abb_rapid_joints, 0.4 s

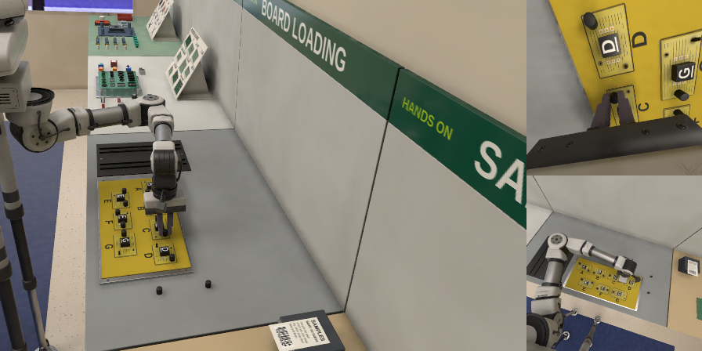R joints -24 90 90 120 90 90 -6, 579 -246 885, 0 0 -100, -100 0 0, 14. Torso joints 626. Base. Camera 439 -1419 1729, 30 82 -48, 95 -29 9
MoveAbsJ [-24.2,90.5,90.0,120.3,89.5,89.7,-6.2], vmax, fine, tool0;
g_MoveTo 13.7;
Set_torso [626.1];
Set_base [0.0,0.0,0.0];

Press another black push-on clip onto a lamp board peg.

MoveAbsJ [-24.2,89.9,91.2,120.2,90.6,89.0,-6.2], vmax, fine, tool0;
g_MoveTo 0.0;
Set_base [0.0,-0.1,0.0];
